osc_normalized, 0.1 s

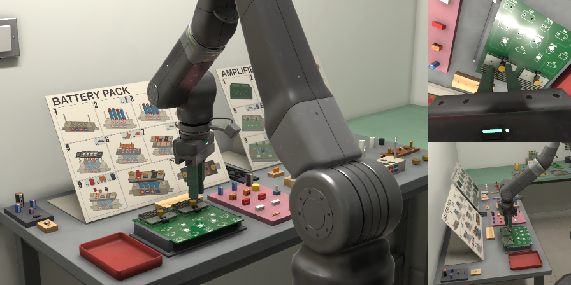R 516 -215 64, 1 0 -100, -30 95 0, 20. Base. Camera -312 769 529, 60 -76 -27, -79 -62 -1

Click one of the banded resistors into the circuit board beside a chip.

[-0.056, -0.046, 0.005, -0.006, -0.002, 0.104, 0.63, 0.000, 0.000, 0.000]
